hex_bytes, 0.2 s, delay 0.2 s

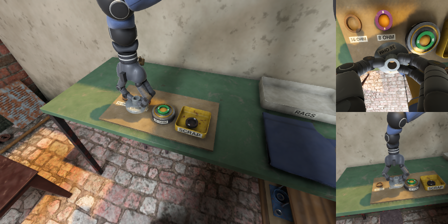R -130 390 453, 0 100 0, 90 0 -44, 26, tips 0 -27 158, 15 21 160, -15 22 160. Camera 492, 0 71 71, 100 0 0

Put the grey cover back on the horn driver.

8198EC7FB7FE7FD3BDEE3800800800800800800800800800
